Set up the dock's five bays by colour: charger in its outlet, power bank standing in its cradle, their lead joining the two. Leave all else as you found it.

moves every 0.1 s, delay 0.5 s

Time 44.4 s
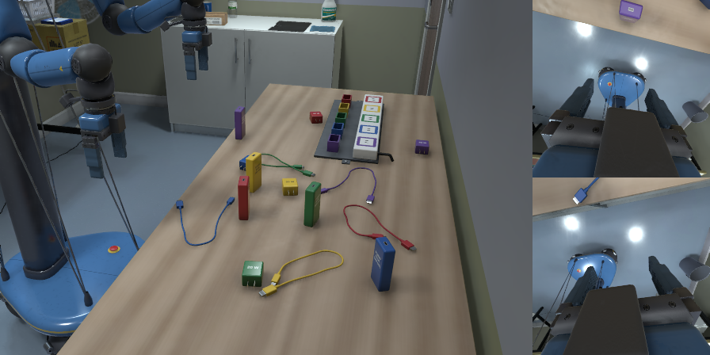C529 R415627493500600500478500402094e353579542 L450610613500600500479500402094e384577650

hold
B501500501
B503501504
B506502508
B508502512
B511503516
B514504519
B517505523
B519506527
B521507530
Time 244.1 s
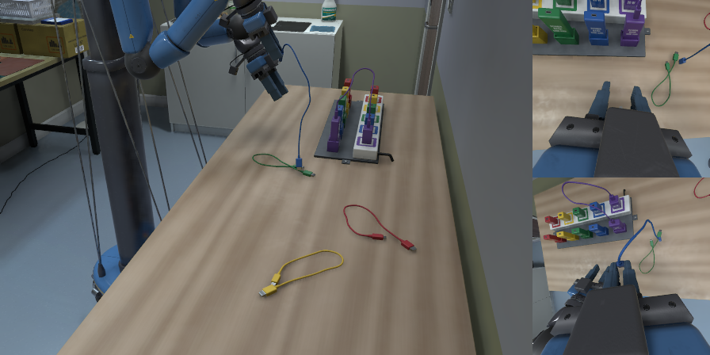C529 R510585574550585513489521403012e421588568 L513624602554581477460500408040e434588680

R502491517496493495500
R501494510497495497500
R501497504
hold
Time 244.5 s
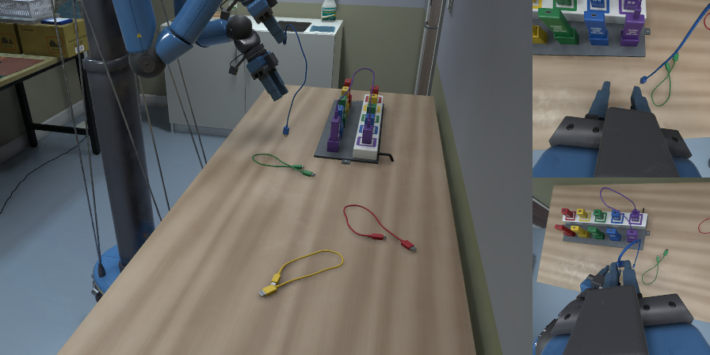C529 R513577588559580512511507401012e423588570 L513624602554581477460500408040e434588680

R500500500
hold
hold
hold
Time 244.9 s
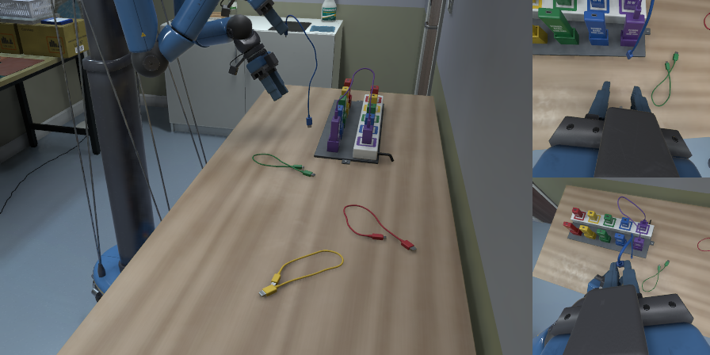C529 R514574595563577513520500402012e425588572 L513624603554581477460500408040e434588680

hold
hold
hold
hold
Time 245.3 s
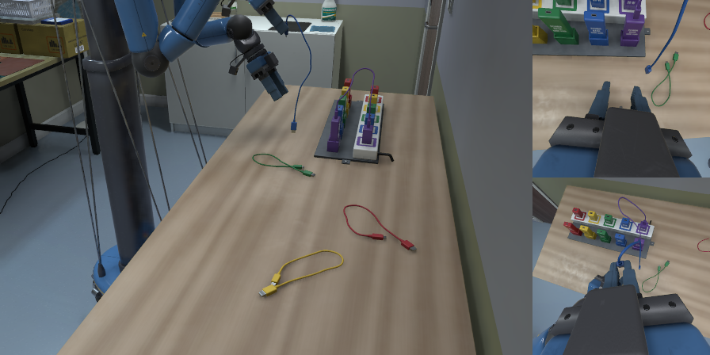C529 R514574595563577513520500402012e425588572 L513624602554581477460500408040e434588680

hold
hold
hold
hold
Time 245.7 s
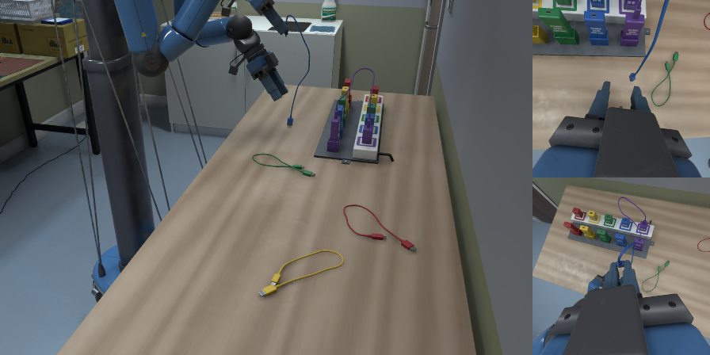C529 R514574595563577513520500402012e425588572 L513624603554581477460500408040e434588680

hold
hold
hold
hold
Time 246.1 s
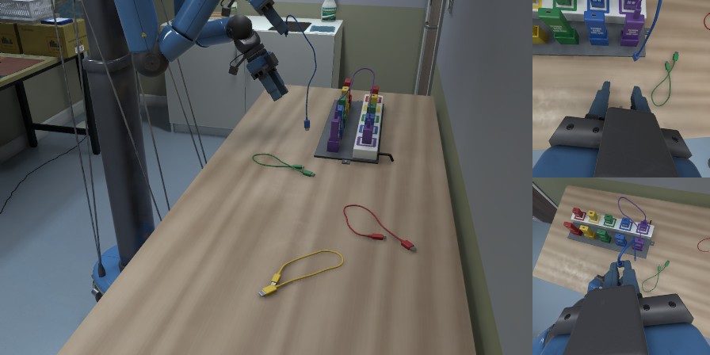C529 R514574595563577513520500402012e425588572 L513624603554581477460500408040e434588680

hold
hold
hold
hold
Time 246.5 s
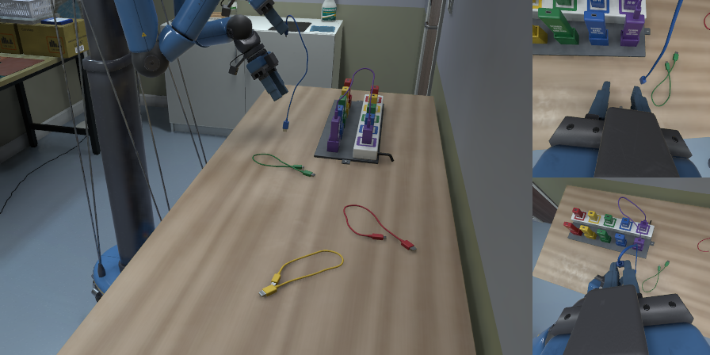C529 R514574595563577513520500402012e425588572 L513624602554581477460500408040e434588680

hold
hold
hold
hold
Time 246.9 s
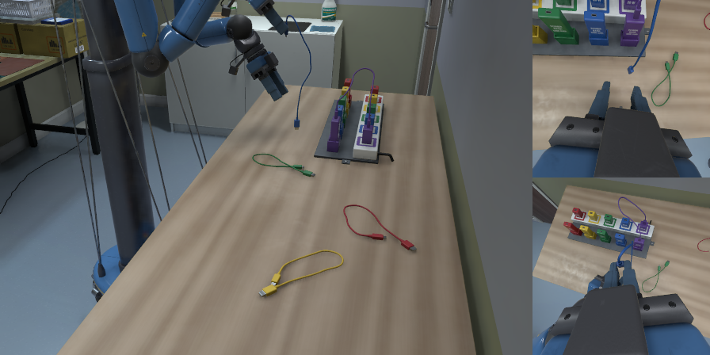C529 R514574595563577513520500402012e425588572 L513624603554581477460500408040e434588680

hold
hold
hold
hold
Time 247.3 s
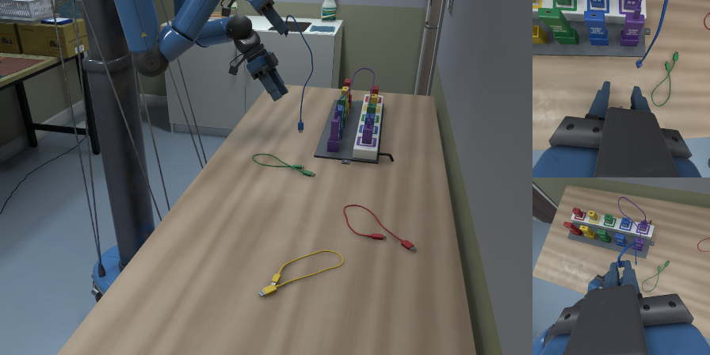C529 R514574595563577513520500402012e425588572 L513624603554581477460500408040e434588680

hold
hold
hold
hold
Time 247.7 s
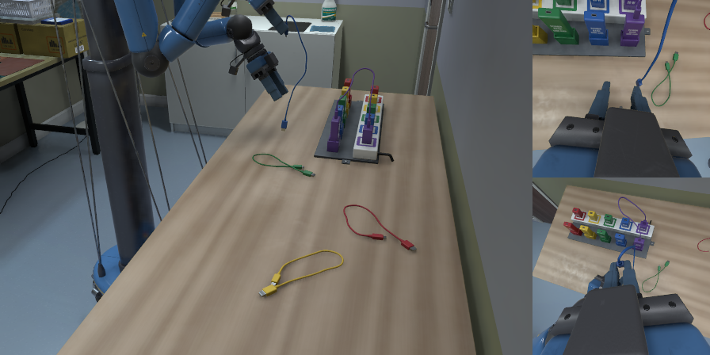C529 R514574595563577513520500402012e425588572 L513624603554581477460500408040e434588680

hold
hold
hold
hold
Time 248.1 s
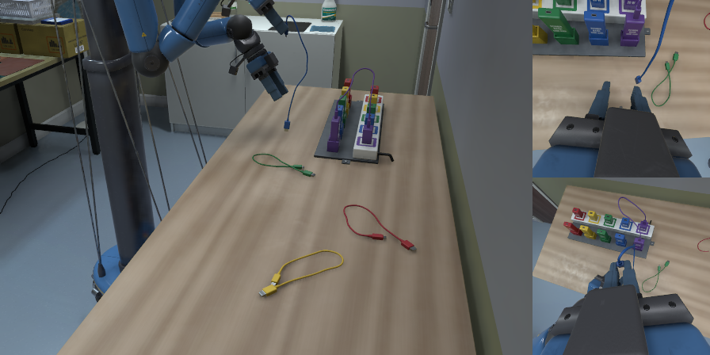C529 R514574595563577513520500402012e425588572 L513624603554581477460500408040e434588680

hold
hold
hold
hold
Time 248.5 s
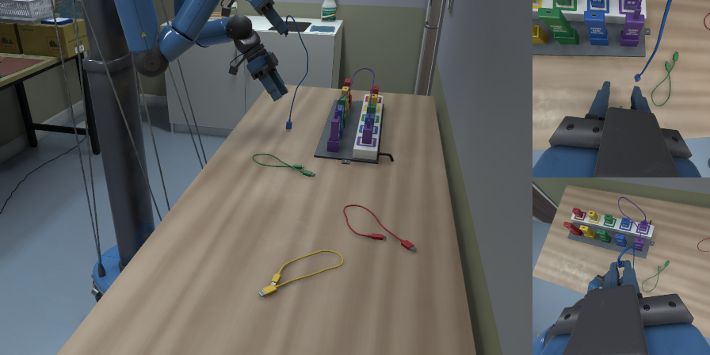C529 R514574595563577513520500402012e425588572 L513624603554581477460500408040e434588680

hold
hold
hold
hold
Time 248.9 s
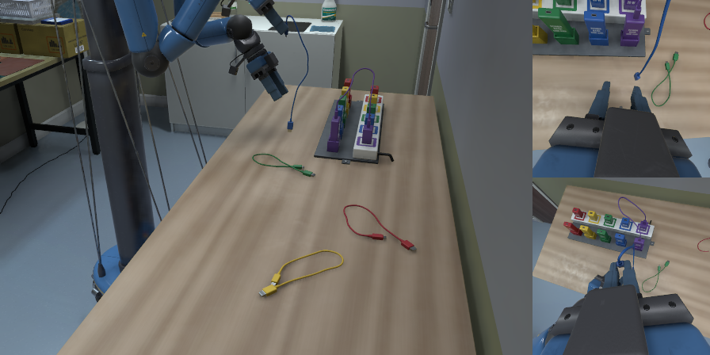C529 R514574595563577513520500402012e425588572 L513624603554581477460500408040e434588680

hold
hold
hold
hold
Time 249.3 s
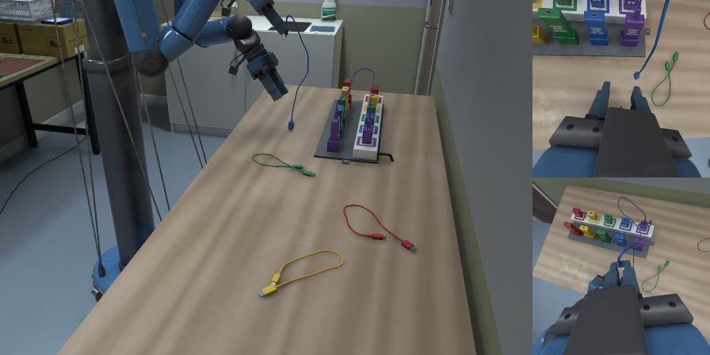C529 R514574595563577513520500402012e425588572 L513624603554581477460500408040e434588680

L501502499500504500500
L502504497500508500500
L504506495500513501500
L505508494500517502500
L505509494500519502500
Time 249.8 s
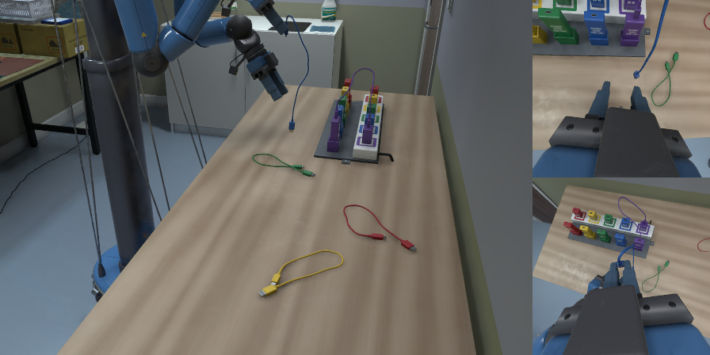C529 R514574595563577513520500402012e425588572 L513624603554581477460500408040e434588680

L504508494500519501500
L504508494499519501500
L505509494499519501500
L505509494500519501500
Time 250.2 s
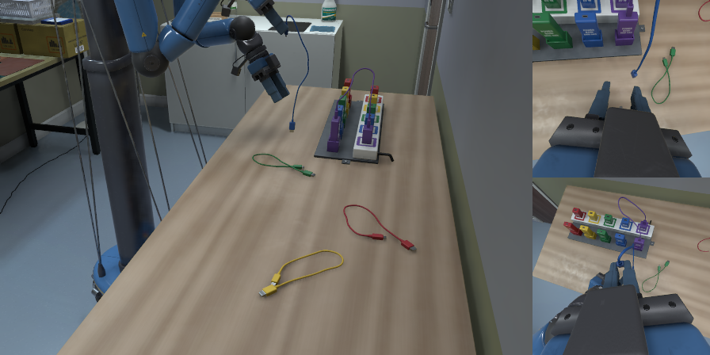C529 R514574595563577513520500402012e425588572 L515626601549582469446500416040e434588679

L504509495500519501500
L504508495500518501500
L503508495499518501500
L503509496499519501500
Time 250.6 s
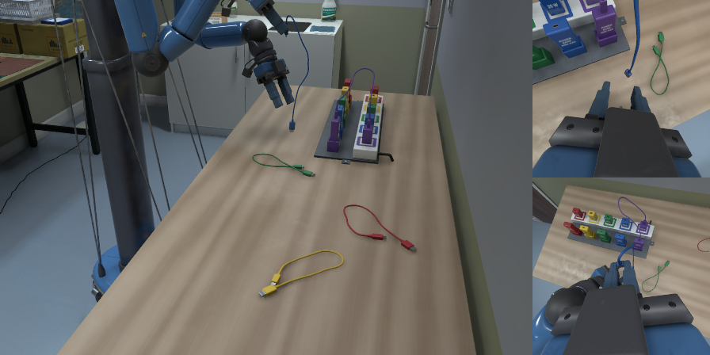C529 R514574595563577513520500402012e425588572 L517630598536582456424498435040e436588676

L504509496499519500500
L503508496499518500500
L503508496499517501500
L502508491500513501500
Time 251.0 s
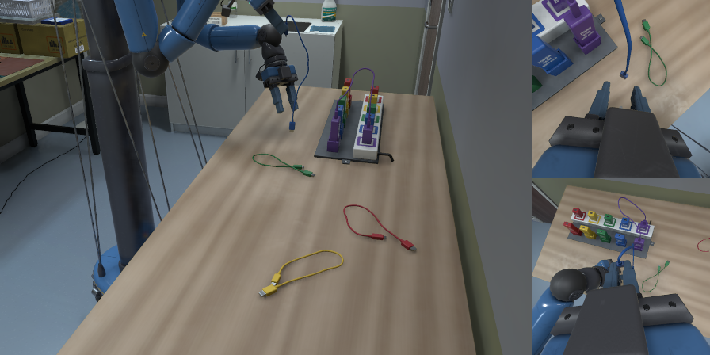C529 R514574595563577513520500402012e425588572 L519634596523583448411497455040e440588673

L502507487500508500500
L500506487
L500504489
L500501494
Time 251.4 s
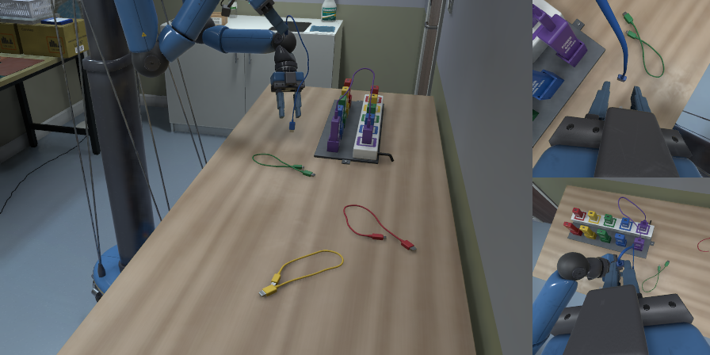C529 R514574595563577513520500402012e425588572 L520638594504582442401495486040e450587667

hold
hold
hold
L500501500
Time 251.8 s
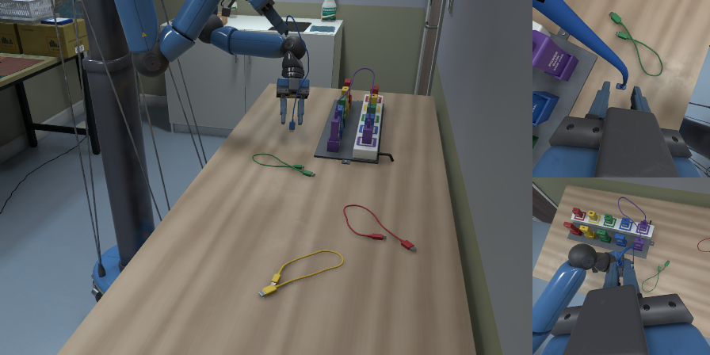C529 R514574595563577513520500402012e425588572 L521641589497581442400494497040e454587664

L501501500500500500460
hold
hold
L500500500
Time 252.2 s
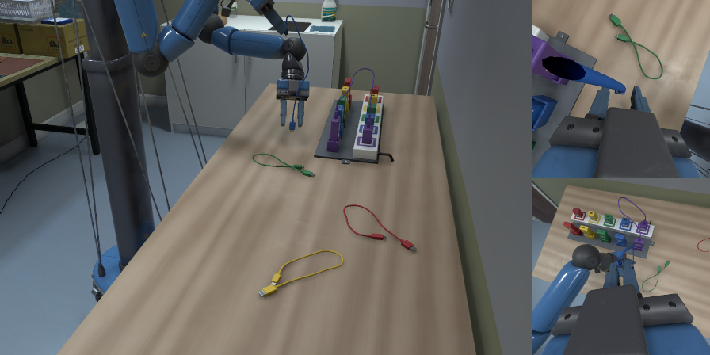C529 R514574595563577513520500402012e425588572 L521641588498581442400495496040e454586664

hold
hold
hold
hold
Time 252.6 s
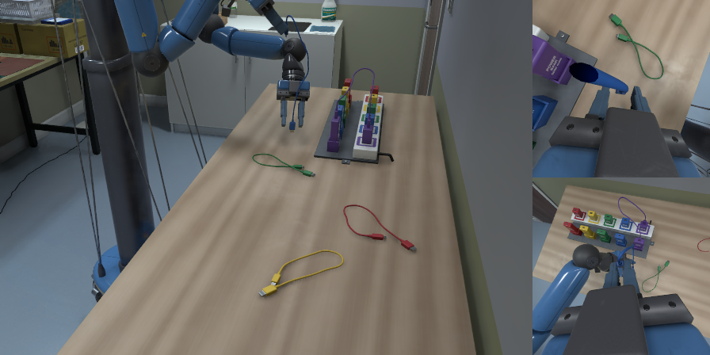C529 R514574595563577513520500402012e425588572 L521642588498581442400495496037e455586664

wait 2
R499500495 L501497502500498500500
R498500489500501500500 L503493505500495500500
R497501479500502500500 L506488509500491500500
R496502470500502500500 L508483512500488499500
R495503463500503500500 L510479516500485499500
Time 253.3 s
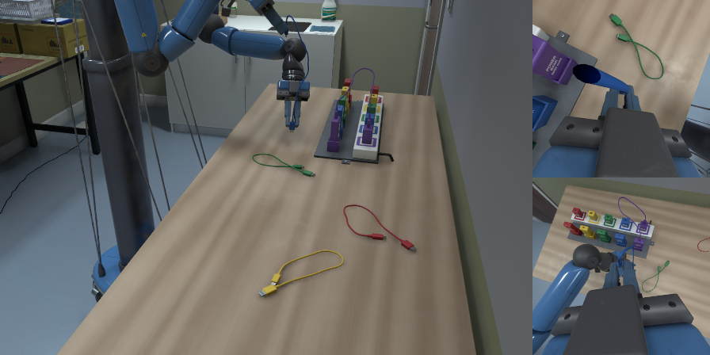C529 R514574595563577513520500402012e425588572 L521642588498581442400495496016e455586664

R494503458499504500500 L512476518500482499500
R497506458499504500500 L515476518500481499500
R502509463500504500500 L517478517500481499500
R511515473500504500500 L522482514500482499500
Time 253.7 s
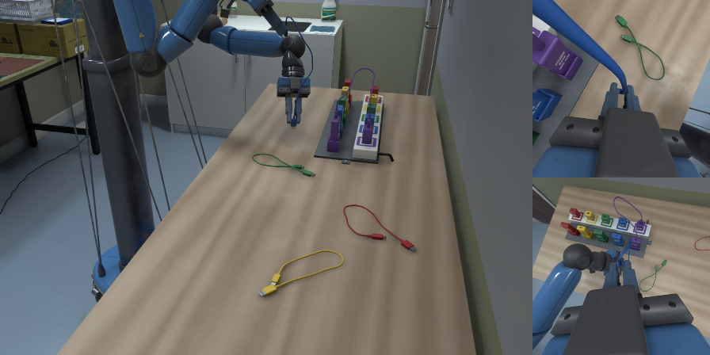C529 R513574588563577512518500402012e422588570 L523638591504581442401495486016e452587666

R520522485499505500500 L528486510500482498500
R529527499499505500500 L536490505501481498500
R535530509500504500500 L541494501500481499500
R537531515500504500500 L543498498500481499500
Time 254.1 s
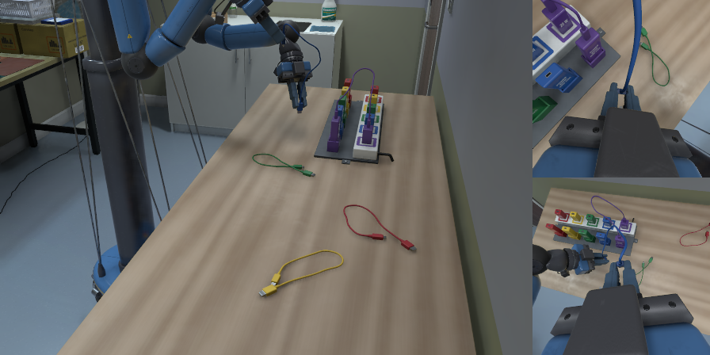C529 R511576572564577509514500401012e419588568 L528629598518581445407496463016e448588669

R538531518500504499500 L545501497500481498500
R538531519500503499500 L545503496500482498500
R536531519500503500500 L544505497500482499500
R532527518500503500500 L541508497500481499500
